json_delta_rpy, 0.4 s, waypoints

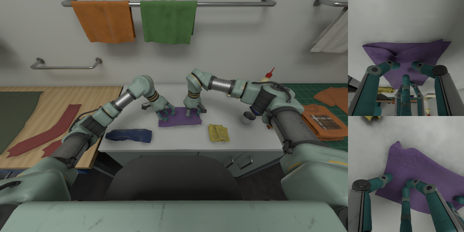R 539 -99 435, 0 0 -100, -1 100 0, 24, tips 0 -41 146, 8 5 147, -9 5 147. L 527 32 442, 0 -43 -90, 86 46 -22, 30, tips 0 23 147, 20 -12 147, -20 -12 147. Base. Head 0 52. Camera 102 0 974, 62 0 -79, 0 -100 0

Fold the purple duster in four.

{"right": {"position": {"x": -0.4, "y": -0.4, "z": -2.5}, "rotation": {"roll": 0.0, "pitch": 0.1, "yaw": 0.0}, "thumb": {"thumb_x": 0.0, "thumb_y": 0.3, "thumb_z": 0.0}, "index": {"index_x": 0.8, "index_y": 0.7, "index_z": 0.2}, "middle": {"middle_x": -0.9, "middle_y": 0.4, "middle_z": -0.2}}, "left": {"position": {"x": 0.5, "y": 16.1, "z": -0.2}, "grip": 0.22, "thumb": {"thumb_x": 0.0, "thumb_y": -0.1, "thumb_z": 0.6}, "index": {"index_x": -0.2, "index_y": -0.1, "index_z": 0.4}, "middle": {"middle_x": 0.3, "middle_y": 0.1, "middle_z": -0.1}}, "base": {"forward": 0.0, "left": 0.1, "turn_left": 0.0}}
